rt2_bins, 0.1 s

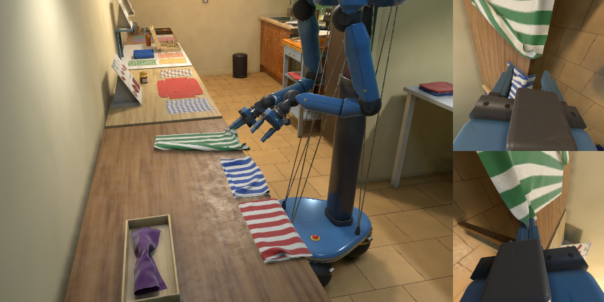R 462 -149 822, 85 0 -53, 53 0 85, 5. L 396 109 879, 70 0 -71, -71 1 -70, 60. Base. Camera 846 1639 1540, -18 -89 -42, -98 20 -2

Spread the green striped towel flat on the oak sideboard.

0 128 128 128 128 128 128 255 130 127 130 132 133 120 147 128 128 128
